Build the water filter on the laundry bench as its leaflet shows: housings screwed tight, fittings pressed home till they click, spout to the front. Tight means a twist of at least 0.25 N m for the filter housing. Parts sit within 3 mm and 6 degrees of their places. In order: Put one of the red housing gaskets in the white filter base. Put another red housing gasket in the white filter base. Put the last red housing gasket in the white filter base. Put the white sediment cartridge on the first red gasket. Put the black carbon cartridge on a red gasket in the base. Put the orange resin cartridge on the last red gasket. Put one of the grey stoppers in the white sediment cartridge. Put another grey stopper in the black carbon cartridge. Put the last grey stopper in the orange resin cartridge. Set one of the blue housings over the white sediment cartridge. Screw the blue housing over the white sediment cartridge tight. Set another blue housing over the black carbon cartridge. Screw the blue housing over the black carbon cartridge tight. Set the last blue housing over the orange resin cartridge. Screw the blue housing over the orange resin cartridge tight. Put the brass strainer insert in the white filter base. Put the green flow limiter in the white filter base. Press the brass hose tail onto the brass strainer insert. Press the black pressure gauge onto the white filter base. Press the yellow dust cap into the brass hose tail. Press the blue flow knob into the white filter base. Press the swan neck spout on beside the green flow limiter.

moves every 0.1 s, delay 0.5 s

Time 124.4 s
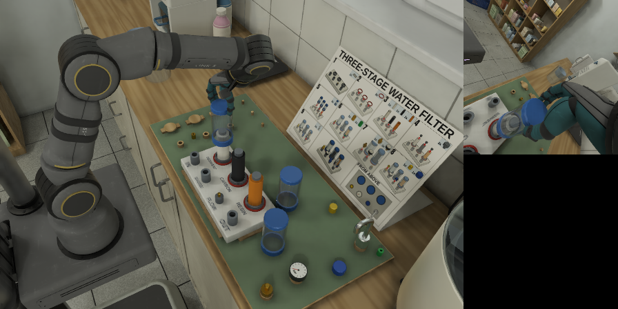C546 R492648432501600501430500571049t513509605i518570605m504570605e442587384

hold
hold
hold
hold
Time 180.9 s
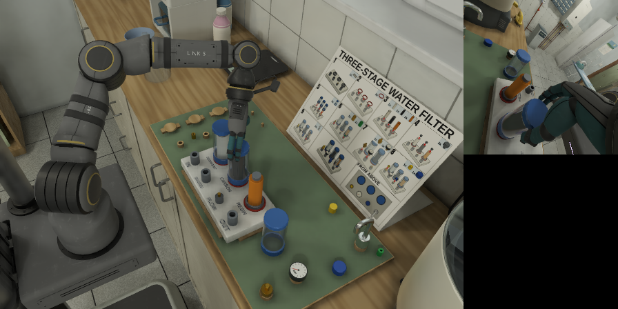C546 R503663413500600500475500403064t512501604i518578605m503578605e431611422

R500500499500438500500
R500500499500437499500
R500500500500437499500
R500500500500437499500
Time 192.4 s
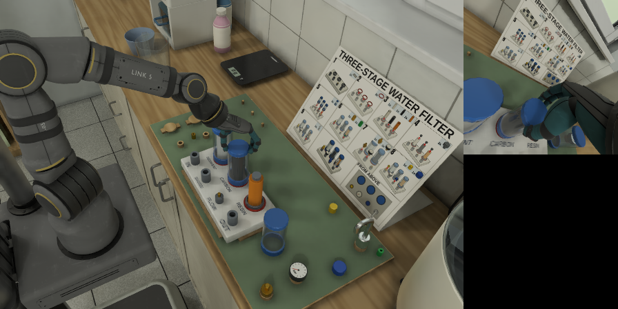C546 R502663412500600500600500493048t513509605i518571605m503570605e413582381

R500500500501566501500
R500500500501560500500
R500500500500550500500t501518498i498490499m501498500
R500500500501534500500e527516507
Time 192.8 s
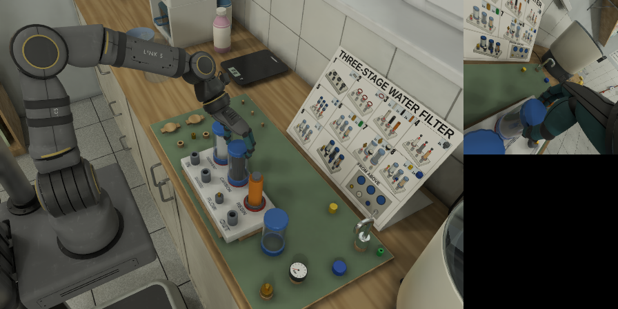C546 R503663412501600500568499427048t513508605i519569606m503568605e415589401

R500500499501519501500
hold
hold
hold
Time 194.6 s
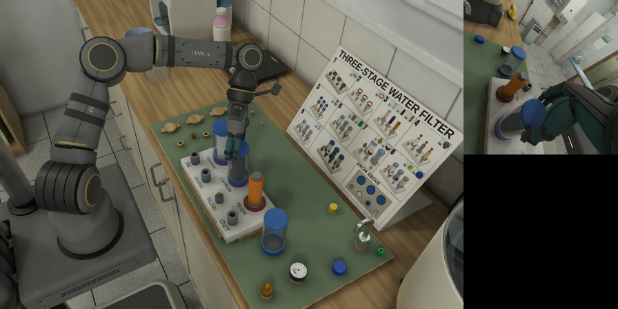C546 R502663412500600500467500405061t512501605i518575606m503574605e433606418

R501499499500450499500e463473482
R501499499500440500500
R501499499500436500500
R501499499500435500500e469461448
R501499499500434499500
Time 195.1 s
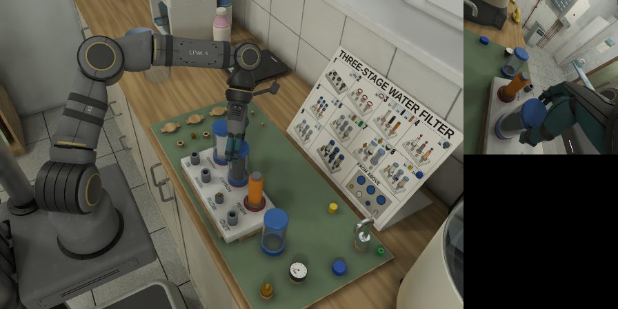C546 R502663412500600500476500403064t513501605i518578606m503577605e431605418

R501500500500434499500
R500502500500434500500e493475436
R499504501500438501500e494485451
R500503501500444500500e497491463
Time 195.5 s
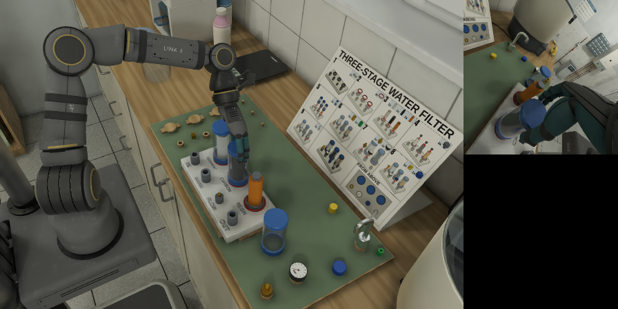C546 R502663412500600500538500407064t513501605i518578606m503577605e419595410

R501501500500449499500
R502500499500453499500
R502500498500456499500
R502500499499458500500
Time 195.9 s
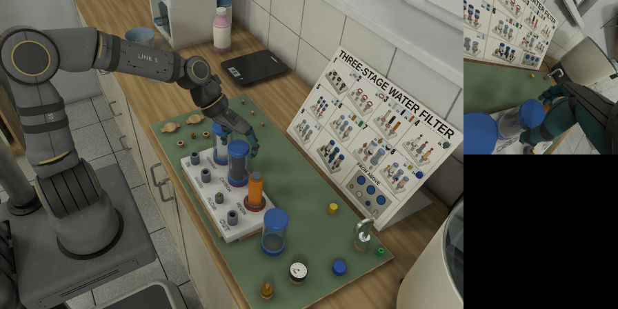C546 R503662412500600500592500461064t513501605i518578606m503577605e413583388

R502500499499456500500
R502499500500451500500
R502499500501446499500
R502498501502440499500
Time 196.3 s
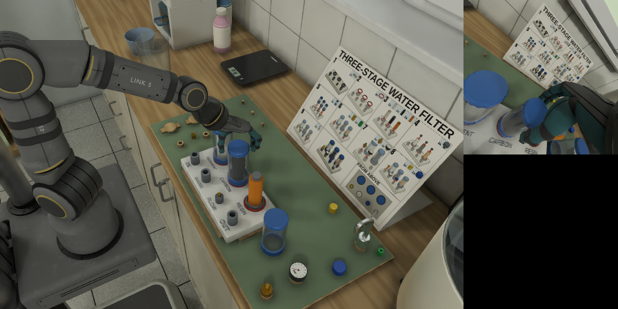C546 R502663412499600500597500524064t513501605i518578606m503577605e414581375

R501499501501440499500
R501499500501447500500
R501500499500460500500
R501500499500477500500
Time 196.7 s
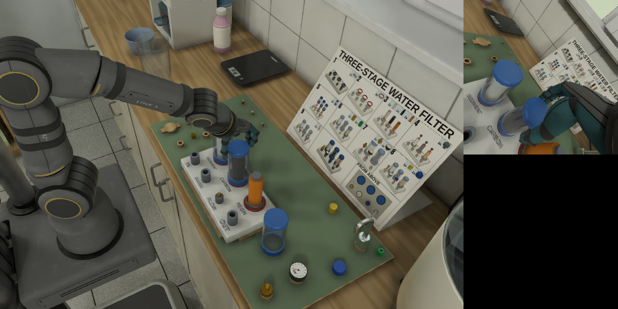C546 R502664412499600499572502569064t513501605i518578606m503577605e420580370

hold
hold
hold
Rt500501500m500498500
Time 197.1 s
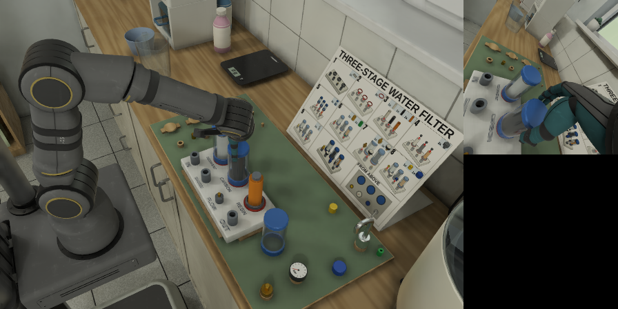C546 R502663413500600500513500599064t513501605i518578606m503577605e433582371

Rt500507500i500494500m500493500
Rt500511500i500490500m500490500
Ri500490500m500495500
Rt500504500i500501500m500500501
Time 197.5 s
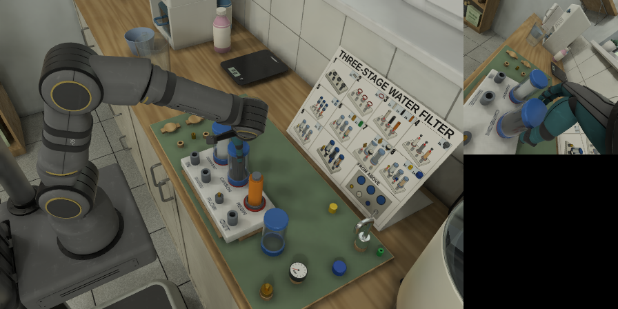C546 R502663412500600500493500600064t513501605i518578606m503577605e438584371

R500500499t500503500i500499500m500499500
Rt501516498i499490499m500494499
Rt502528494i499480497m500488497
Rt502533492i499477496m500487497
R500500500500509500500t503534491i499476496m501485497
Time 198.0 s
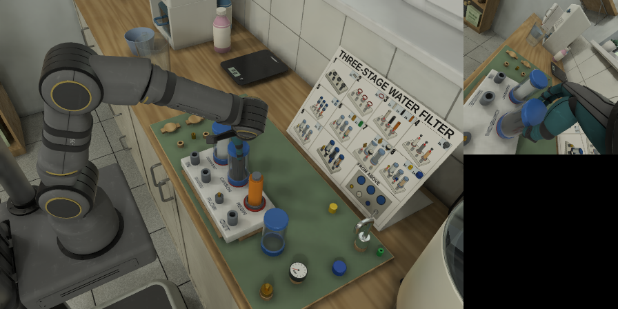C546 R502663413500600500493500600051t513508605i518572606m503572606e438584371

R501499500500522500500t503533491
R501499500500539500500t503530493i499479497m501487498
R501500499500551500500t502527494i499482497m501489498
R500500499501557500500t501523496i499485498m501491499
R500500499501557500500t501518497i499488499m501492499
R500500499500554500500t501515498i499490499m501493499e467498504
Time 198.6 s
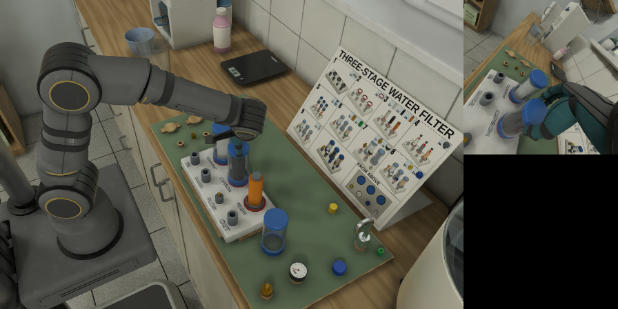C546 R502663412500600500498500600047t513510605i518570605m503570605e438583371

R501499499500549500500t501513498i499490499m500493499
R501500499500546499500t501514498i499488499m500492499e476502520
R501499500501545499500t501520497i499485498m500490498
R501499500500548499500t501524496i499482498m501488498
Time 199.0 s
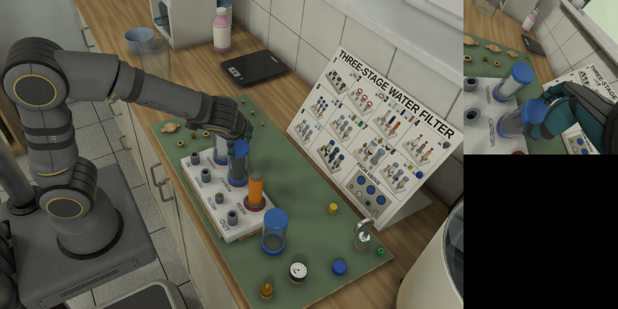C546 R502663413500600500553500585048t513510605i518570605m503570605e426581370

R501499500500552500500t501526495i499481498e478514555
R501499499500557500500
R501500499499561500500t502525495i499483498
R500500499499564500500
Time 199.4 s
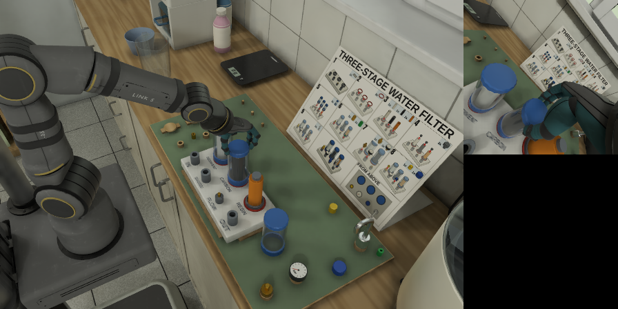C546 R502663413500600500591500541048t513510604i518571605m503570605e416580372

R500500499500565500500
R500500499500565500500t501523496i498485498m500491498
R500500499500563500500i498486498
R500500499500555500500t502522496
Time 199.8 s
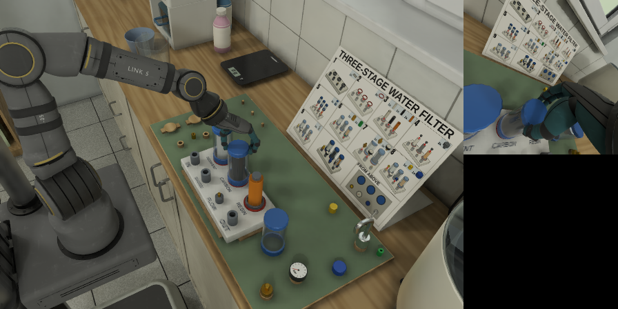C546 R502663413500600501598500481048t513510605i519570606m504570606e408584389

R500500498500544500500t504521496i498487498
R499500498500527501500t508520497
Rt512519498i497489499m499492499
R499500499501505501500t514518498i497491499m499492498
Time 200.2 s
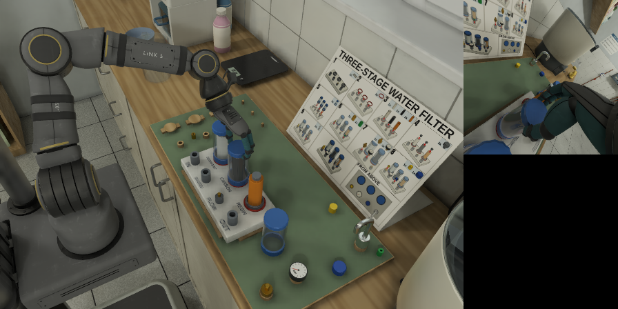C546 R503663413500600500557500418048t512509605i519570606m504569606e409598412

Rt515518498
Rt515517498m500493498
Rt511513499i498493499m500495499
Rt503504500i499497500m500499500
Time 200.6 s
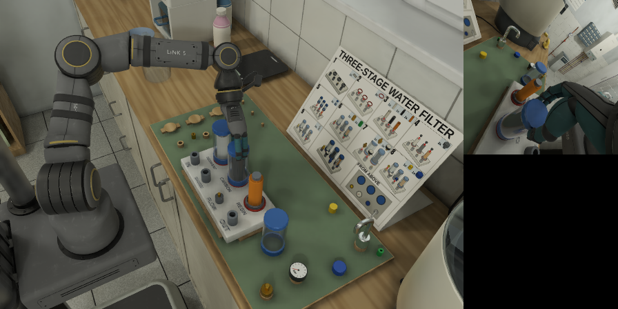C546 R503663413500600499514499401047t505509604i519569605m505570605e420608422

Rt499499500i500500501m500501500
Rt499499500i500501500m500502500
Rt500498500i500501500m500502500
Rt501498500i500502500m500503500
Rt502494500i500505500m500505500
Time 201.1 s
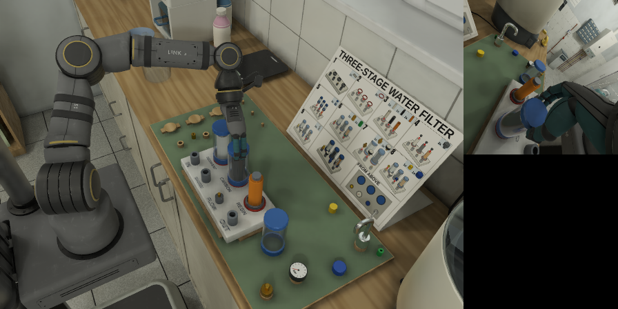C546 R502663413500600500512500401047t507509604i519570605m504569605e420608422

Rt504490500i499510499m500510500
Rt505492500i499507499m500508500
Rt505495501
Ri499501500
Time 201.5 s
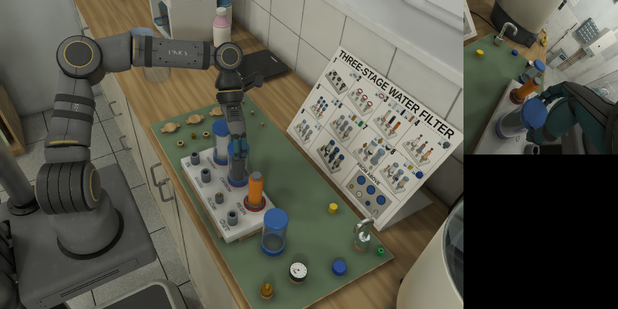C546 R502663413500600500511500401052t505507604i520572606m504571605e421608422

hold
R501498499
R501490499
R501480499
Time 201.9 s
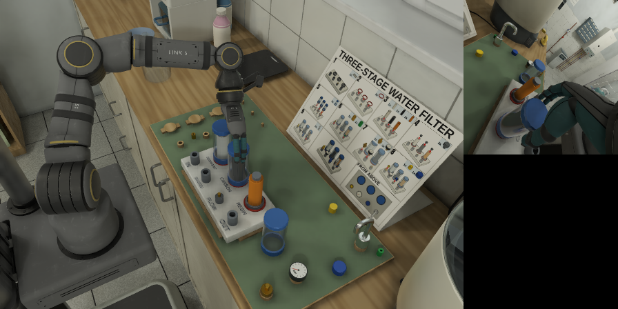C546 R502664413500600500511500401069t510499604i519580605m503580605e421608422

R500475499
R500476499
R501484499
hold
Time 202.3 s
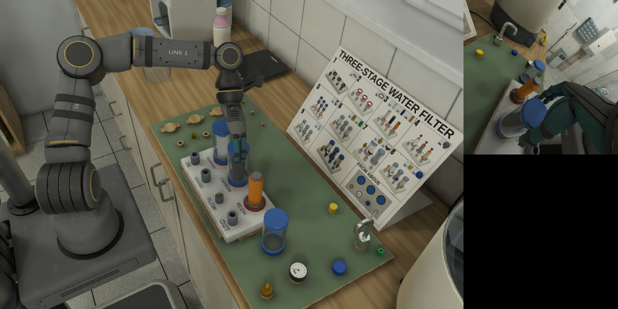C546 R502663413500600500511500401070t512498605i518581605m503581605e421608422

R501498500
hold
hold
hold
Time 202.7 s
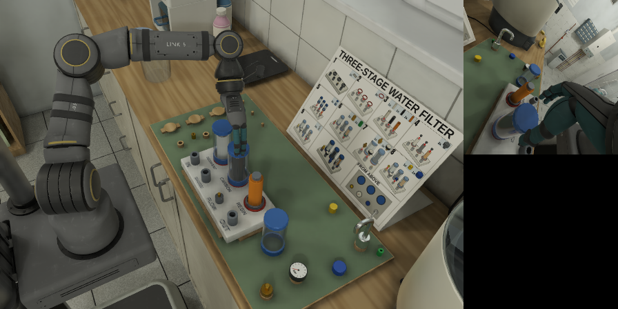C546 R502655412500600500511500401070t512498605i518581605m503581605e421606420

hold
R501497499500499500500
R501492500502495499500
R502484502506489499500e491489492
R503475503509482499500e486485488
R504466503512476499500e483482484
R505459501514470498500e480478478
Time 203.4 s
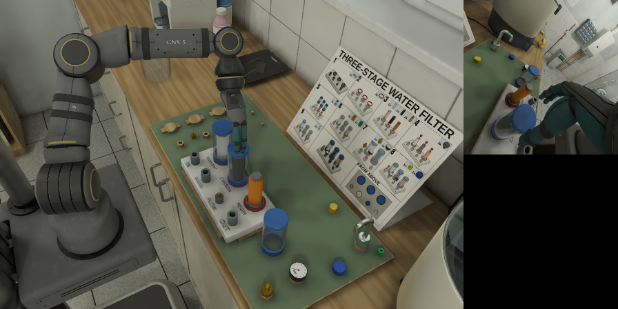C546 R502654413500600500511500401070t512498605i518581605m503581605e421606420

R505453497515464496500e478475471
R506451491515460494500e478472465
R508452483513457492500e480472459
R511458475512456489500e485472453
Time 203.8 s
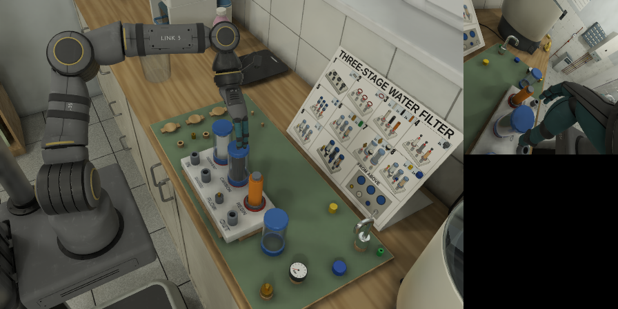C546 R503650414500600506522505403070t512498605i518581605m503581605e418603418

R515468466510456487500e491474449
R519481458507459486500e499477447
R524498453503462486500e507480447
R527515450499466486500e514484450
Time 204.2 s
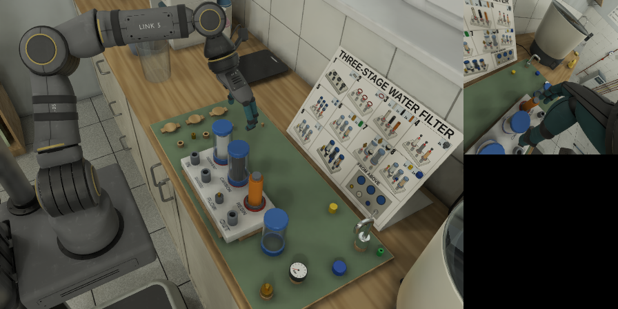C546 R504635414498597522558519421070t512498605i518581605m503581605e411595409

R528532450495470487500e521488454
R526546451492474488500e525492460
R523557454489478491500e529496466
R518563457486481493500e530499473
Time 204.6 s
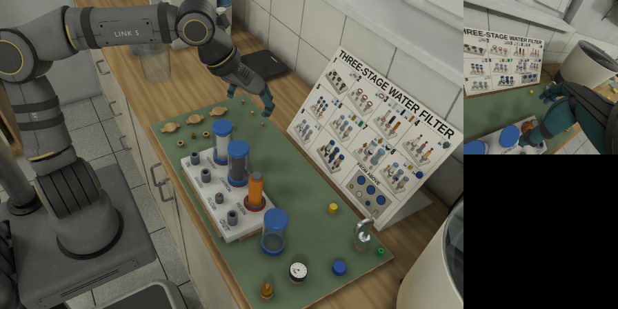C546 R508622404497594534591516463070t512498605i518581605m503581605e408585392

R513564461484484496500
R507561466484487497500
R502554471485489499500
R499544477487491500500
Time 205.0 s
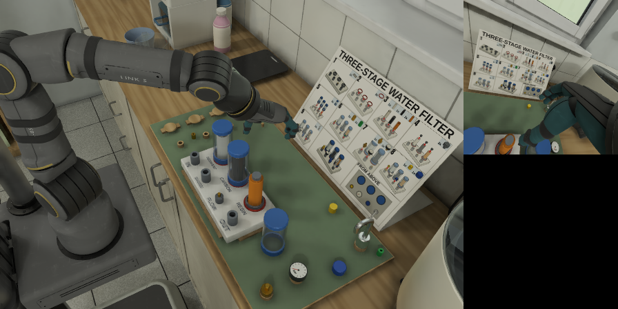C546 R518630388499595530600501500070t512498605i518581605m503581605e414581375

R499531483489493500500
R499519490493496500500
R500509495
hold
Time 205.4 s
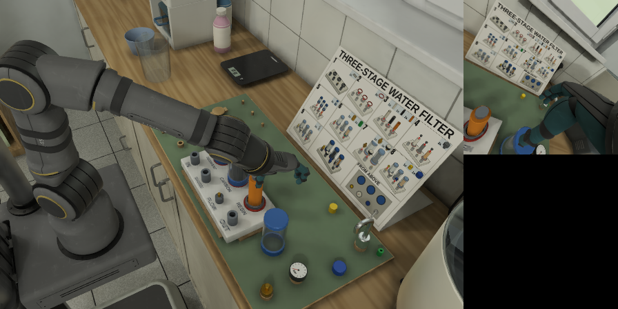C546 R523652374501599514598496521070t512498605i518581605m503581605e425581368

hold
hold
hold
hold
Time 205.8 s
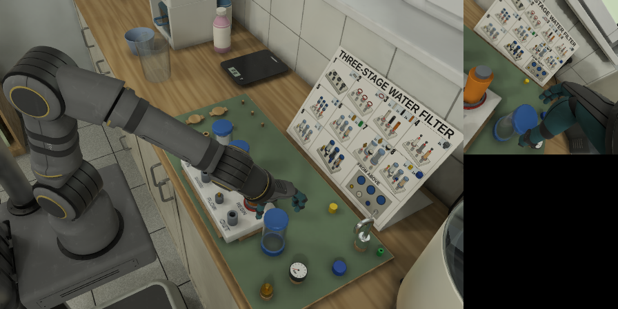C546 R523665366500600501595499530070t512498605i518581605m503581605e430581365

hold
R500500501
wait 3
R501501500
R500507501
R500513502
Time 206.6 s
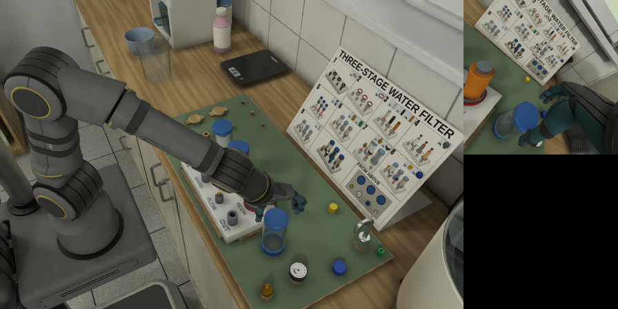C546 R523666366500600500595500530070t512498605i518581605m503581605e430582365

R500517502
R500516501
R500511500
hold
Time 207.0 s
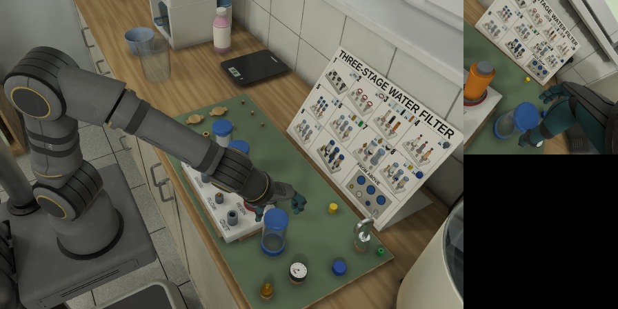C546 R523666366500600500595499530070t512498605i518581605m503581605e430582365

hold
hold
Rt501501499i500496500m500497500
Rt501507499i500491500m500491500
